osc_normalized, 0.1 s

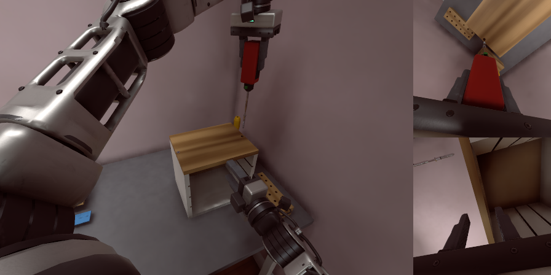R 428 225 993, 47 88 0, -1 0 -100, 45. L 595 284 1245, 16 0 -99, -3 100 -1, 42. Base. Head 39 35. Camera 109 55 1360, 64 51 -58, 63 -78 0

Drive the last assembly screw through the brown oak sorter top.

[0.006, 0.013, 0.000, 0.000, 0.000, 0.000, 0.19, -0.001, -0.002, -0.013, 0.000, 0.000, 0.000, 0.42, 0.000, 0.000, 0.000, 0.000, 0.000]
